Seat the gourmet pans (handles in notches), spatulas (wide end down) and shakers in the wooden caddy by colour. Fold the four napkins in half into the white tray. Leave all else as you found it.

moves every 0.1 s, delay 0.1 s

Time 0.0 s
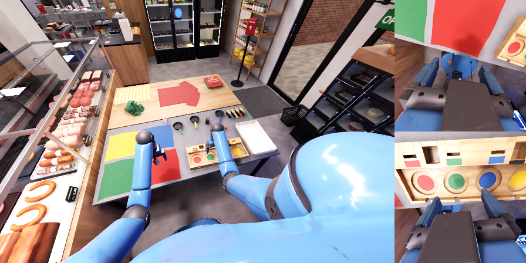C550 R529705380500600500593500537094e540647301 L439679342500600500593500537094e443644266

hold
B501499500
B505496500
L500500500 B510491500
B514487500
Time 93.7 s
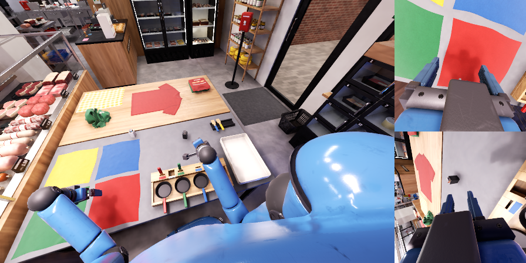C550 R501660364482569570546569445033e548655261 L366678293490597524593500537094e430653236

R512505517497512511500
R512505517496512511500
R512505517496512512500
R512504517497512512500
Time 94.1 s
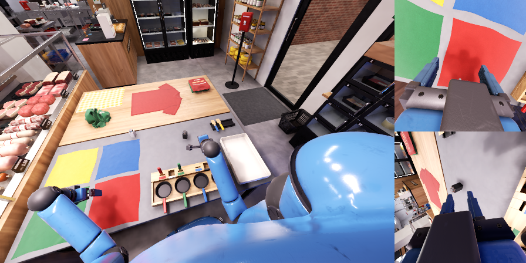C550 R505662371482569570525572435033e546655264 L366678293490597524593500537094e430653236

R512505517496512512500
R512505517496512512500
R513504517497512512500
R512504517497512512500
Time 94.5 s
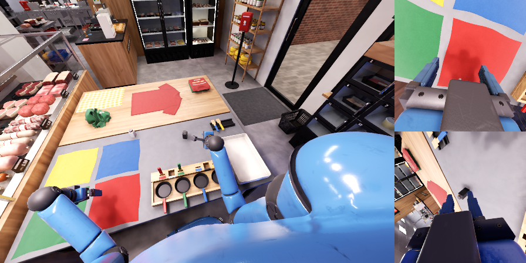C550 R510664379482570569499570428033e544655269 L366678293490597524593500537094e430653236

R512505517496512512500
R512505517496512511500
R512504517496512511500
R512505517496512512500
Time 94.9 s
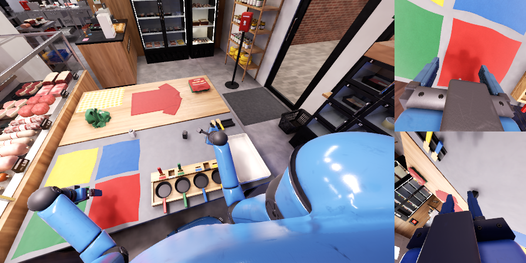C550 R516667386482571568474563427033e543654274 L366678293490597524593500537094e430653236

R512505517497512512500
R512506518497512512500
R512508518496512512500
R513511519496513511500
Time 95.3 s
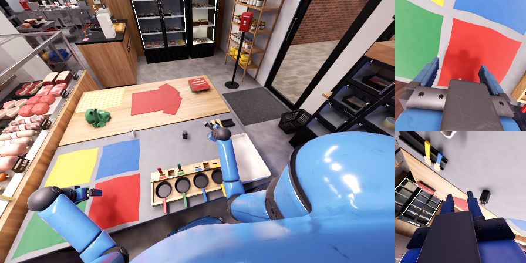C550 R521669394481571567450552431033e543653280 L366678293490597524593500537094e430653236

R514513520496513511500
R514513520496512511500
R514514519496512511500
R514514520497513511500
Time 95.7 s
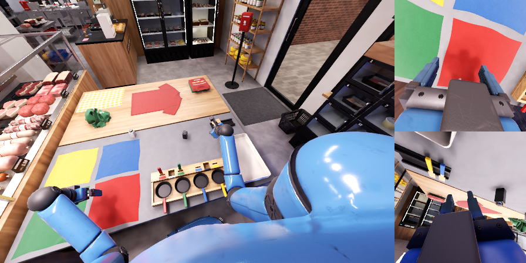C550 R527676404481573566427535441033e544651289 L366678293490597524593500537094e430653236

R514514520497513511500
R514514520496513511500
R515514520496513511500
R514514519497513511500
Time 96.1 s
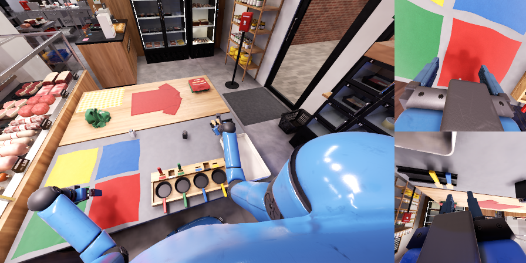C550 R533681412482574565414520454033e545649295 L366678293490597524593500537094e430653236

R513513517497511510500
R510511515497510509500
R508507511498507506500
R505505507499504503500
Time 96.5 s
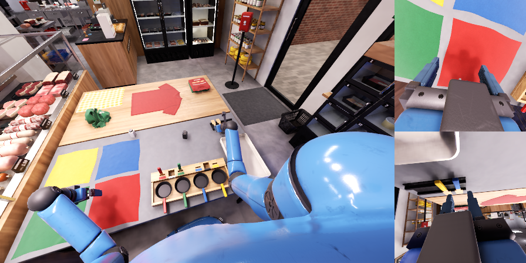C550 R538687420482574565405504469033e547646302 L365678293490597524593500537094e430653236

R502502503500502502500
R500500500500501501500
hold
hold
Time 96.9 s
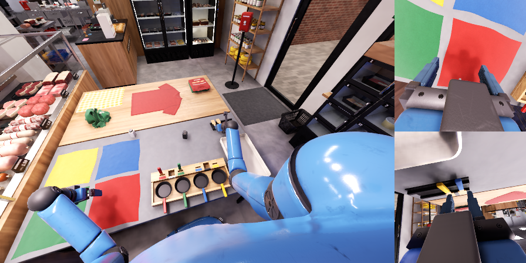C550 R540689422482574565404500473033e547646304 L366678293490597524593500537094e430653236

R499504501
R499509503
R498514505
R497517507
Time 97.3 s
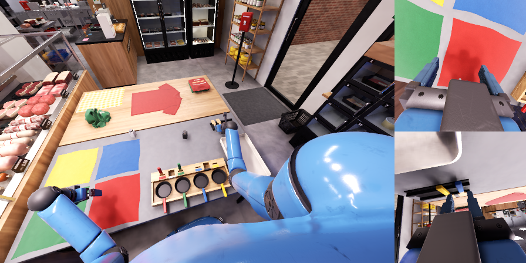C550 R539691423482574565404500473033e547645305 L366678293490597524593500537094e430653236

R498518507499500500500
R499516505
R499511504
R499507502
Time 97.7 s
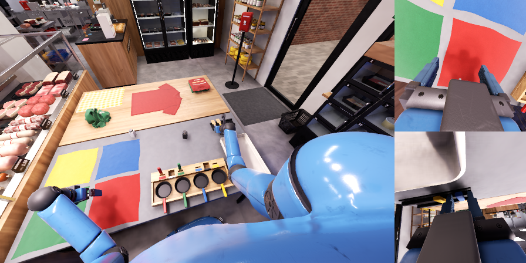C550 R538699425482575564404500473033e547643308 L366678293490597524593500537094e430653236

R500503500
hold
hold
hold
R500500500500500499467
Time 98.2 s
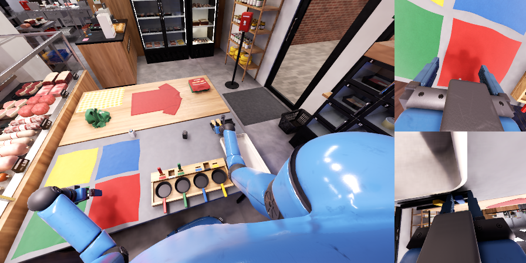C550 R538700426482575564404500473033e547643309 L366678293490597524593500537094e430653236

hold
hold
hold
hold
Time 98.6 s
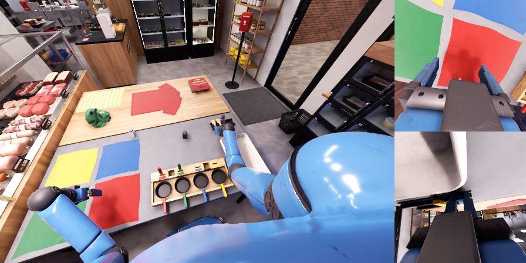C550 R538700426482575564404501473015e547643309 L366678293490597524593500537094e430653236

hold
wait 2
R501491498
R501483495501499500500
R500475491501497498500
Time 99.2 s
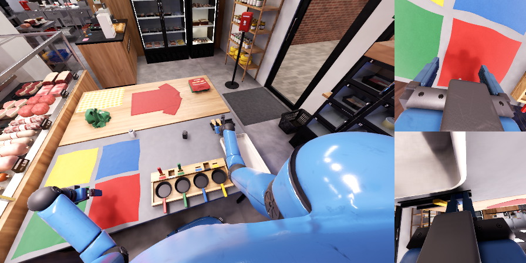C550 R538699425482575564404501473015e547643309 L366678293490597524593500537094e430653236

R498470488501495496500
R496470486502492493500
R494476484503490491500
R492480483504489491500
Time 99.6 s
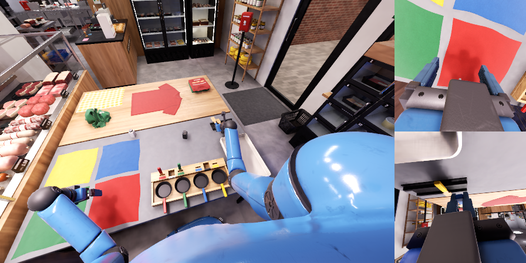C550 R538687421482574564406507466015e547646303 L365678293490597524593500537094e430653236

R492481483504488490500
R492482483504487489500
R491483483504487489500
R491483483504487489500
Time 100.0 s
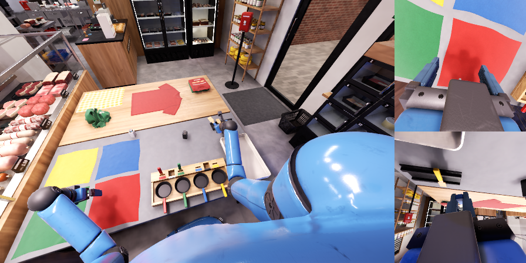C550 R534678413482573566417524450015e546649296 L366678293490597524593500537094e430653236

R492482483504487489500
R492483483504487489500
R492485484504488489500
R493488484504488489500
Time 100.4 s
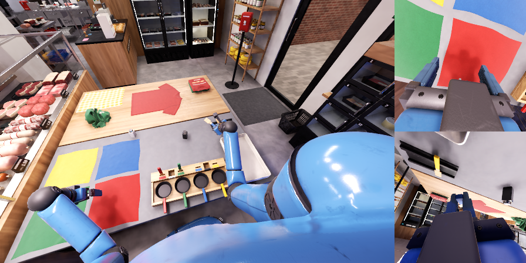C550 R531671405481572567433541437015e545651290 L366678293490597524593500537094e430653236

R493489485504488489500
R492491485504488489500
R493492485503488488500
R494493485503488488500
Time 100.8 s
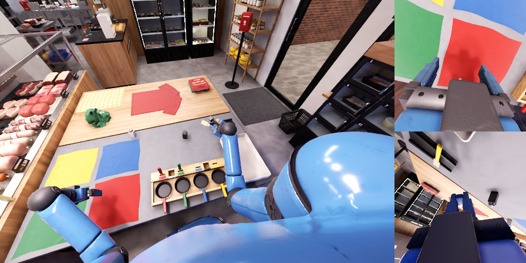C550 R527666399481571568454555430015e544652284 L366678293490597524593500537094e430653236

R493492486504488489500
R493493486504488489500
R493493486504488488500
R493493486504488488500
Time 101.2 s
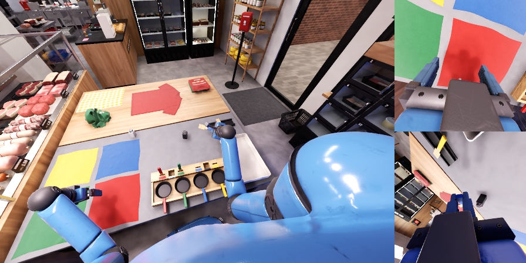C550 R524663392481570568478565427015e544653279 L366678293490597524593500537094e430653236

R493492486504488488500
R494492486504489488500
R494493485503489489500
R493493485503488489500
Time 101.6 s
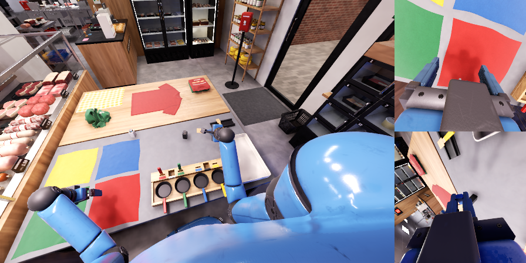C550 R521659386482570570504571430015e544654274 L366678293490597524593500537094e430653236

R493493486504488488500
R493492486504488488500
R493492485504488488500
R493493485504488489500
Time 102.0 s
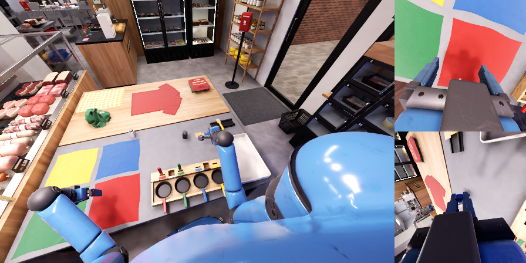C550 R518656379482569570532572438015e545655269 L366678293490597524593500537094e430653236

R493494486504488489500
R493496486503488488500
R493497485503489488500
R493499484504489488500
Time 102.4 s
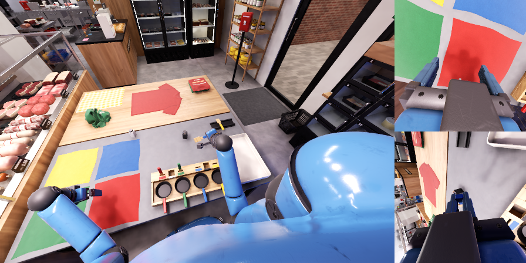C550 R515654373481568571552568449015e545655265 L366678293490597524593500537094e430653236

R493501484504488488500
R493502485504488488500
R492501485504489488500
R492501484503489488500
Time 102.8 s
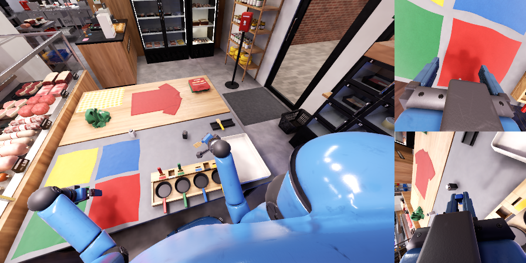C550 R512654366481567572572559464015e548655259 L366678293490597524593500537094e430653236

R492502484503489488500
R493502485504489488500
R493502485504488488500
R493501484504488488500
